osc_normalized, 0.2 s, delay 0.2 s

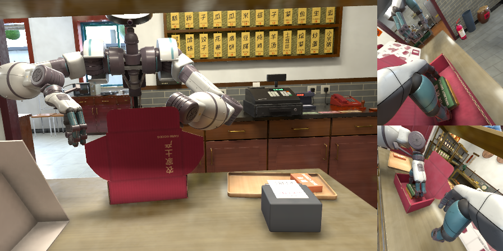R 672 -207 177, 13 7 -99, 86 50 15, 66, tips 21 15 153, 30 101 155, 6 101 155. L 753 29 50, 13 -1 -99, 9 100 0, 95, tips 22 0 154, 30 -115 155, 6 -115 154. Base. Camera 1620 1 386, -96 18 -19, 19 98 -4

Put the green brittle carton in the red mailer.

[0.000, 0.000, 0.000, 0.000, 0.000, 0.000, -0.11, 0.000, 0.000, 0.000, 0.000, 0.000, 0.000, 0.000, 0.000, 0.000, 0.000, 0.000, 0.000, 0.000, 0.000, 0.000, -0.72, 0.000, 0.025, -0.002, 0.000, -0.023, -0.001, 0.000, -0.021, 0.000, 0.000, 0.000, 0.000]
